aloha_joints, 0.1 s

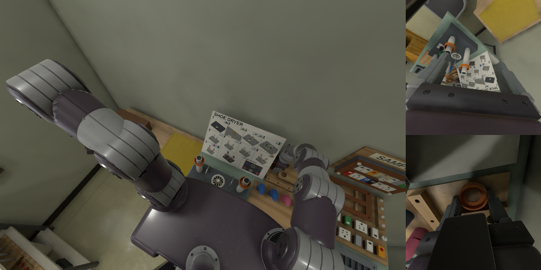R joints 3 93 14 40 0 32 -93, 535 -214 22, 1 0 -100, 100 0 1, 55. L joints 85 13 36 104 22 50 -158, 145 436 353, 25 -37 -90, 82 57 -1, 94. Torso joints 903. Base. Camera 4 32 985, 47 24 -85, 45 -89 0
[1.487, 0.220, 0.635, 1.823, 0.376, 0.869, -2.749, 1.00, 0.052, 1.628, 0.246, 0.707, -0.005, 0.551, -1.619, 0.58, 0.903, 0.000, 0.000, 0.000]

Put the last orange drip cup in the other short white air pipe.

[1.487, 0.220, 0.635, 1.822, 0.376, 0.869, -2.750, 1.00, 0.053, 1.564, 0.273, 0.756, -0.007, 0.540, -1.609, 0.48, 0.904, 0.000, 0.000, 0.000]
